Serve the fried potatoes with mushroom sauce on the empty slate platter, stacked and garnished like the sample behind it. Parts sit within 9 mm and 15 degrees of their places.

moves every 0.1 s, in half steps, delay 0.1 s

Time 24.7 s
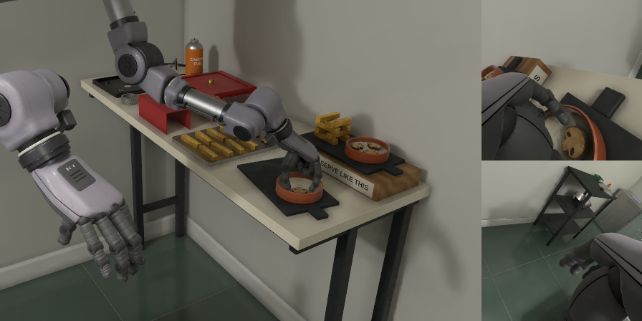C526 R459607398500600500592500461096t515488623i526605624m505606625r484606622l460602603e367586438 L546650532500600500401500490028t515483624i523424625m505456567r488458560l473462554e446587556

L489458552500508500500m500500504r500501504
L482472597502512501500
L477484622502514501500
L477494622500514500500m500500501
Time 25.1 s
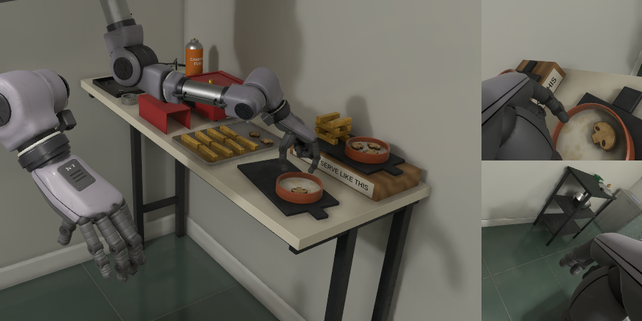C526 R459607398500600500592500461096t515488623i526605624m505606625r484606622l460602603e367586438 L543641543500600500400500495031t515485624i523422625m505457573r489460565l473462559e441591564

L477502622500514500500
L476506623500514500500
L476510619500514500500
L475516621500514500500
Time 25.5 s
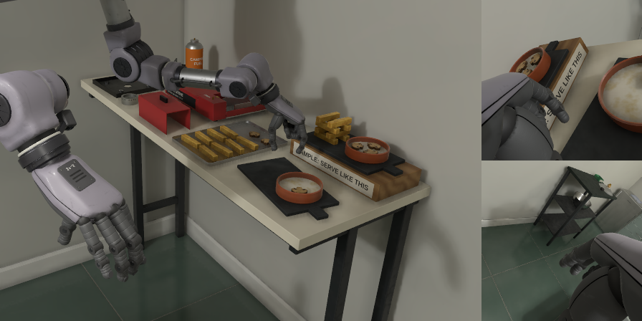C526 R459607398500600500592500461096t515488623i526605624m505606625r484606622l460602603e367586438 L538641569500600500400500505031t515485624i523422625m505457574r489460566l473462559e435594589

L476522623500514500500
L477524622500514500500
L478526615500514500500
L479530609500512500500
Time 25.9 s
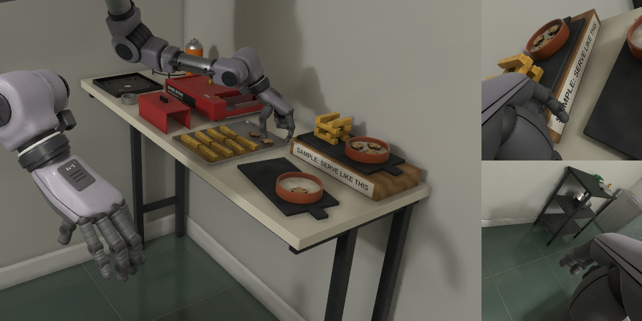C526 R459607398500600500592500461096t515488623i526605624m505606625r484606622l460602603e367586438 L533645595500600500401500516031t515485624i523422625m505457574r489460566l473462559e431588617

L483528589500510500500
L490522561500506500500
L496512527
L497506507
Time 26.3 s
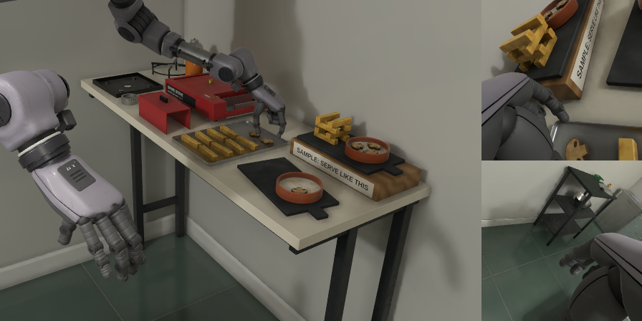C526 R459607398500600500592500461096t515488623i526605624m505606625r484606622l460602603e367586438 L530651614500600500403500524031t515485624i523422625m505457574r489460566l473462559e429579632

hold
hold
L501512498500504500500
L501526498t500498500i500501500
